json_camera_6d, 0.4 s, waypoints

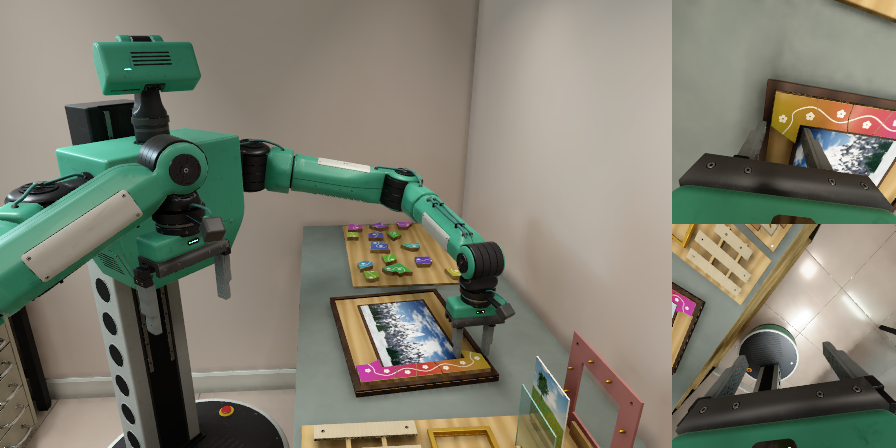R -209 119 687, 1 94 34, -60 28 -75, 110. L 287 267 1012, 1 94 35, -99 6 -13, 51. Base. Camera 638, -1 -94 -35
{"right": {"position": [-0.209, 0.119, 0.687], "rotation": [0.801, 0.197, -0.566, -0.599, 0.278, -0.751], "gripper": 0.110}, "left": {"position": [0.287, 0.267, 1.012], "rotation": [0.137, 0.344, -0.929, -0.990, 0.058, -0.125], "gripper": 0.051}, "base": [0.000, 0.000, 0.000]}

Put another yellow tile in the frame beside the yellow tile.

{"right": {"position": [-0.209, 0.119, 0.687], "rotation": [0.801, 0.197, -0.566, -0.599, 0.278, -0.751], "gripper": 0.110}, "left": {"position": [0.289, 0.233, 1.013], "rotation": [0.241, 0.337, -0.910, -0.970, 0.093, -0.223], "gripper": 0.051}, "base": [0.000, 0.000, 0.000]}
